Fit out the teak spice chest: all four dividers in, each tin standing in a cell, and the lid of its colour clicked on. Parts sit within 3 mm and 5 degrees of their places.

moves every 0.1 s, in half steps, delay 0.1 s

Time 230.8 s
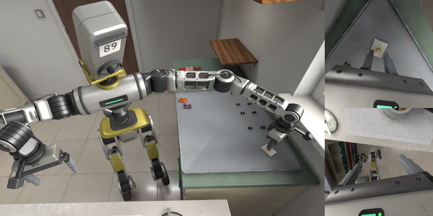C543 R402632312500600500406500467110e333588329 L618678362500600501417500444029e564612407

hold
hold
L501498502
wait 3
L501520502
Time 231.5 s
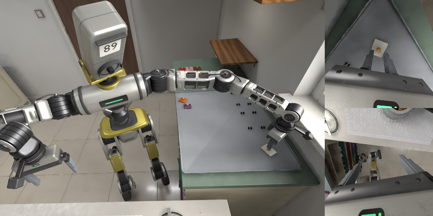C543 R402632312500600500406500467110e333588329 L618678362500600501417500444029e564612407

L500540504497500499500
L499544503
L501534502
L500520500
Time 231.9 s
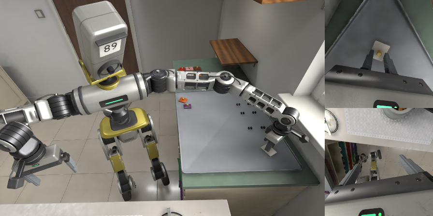C543 R402632312500600500406500467110e333588329 L619685362500600499417500444029e564614408

hold
hold
L500500500500500500471
hold
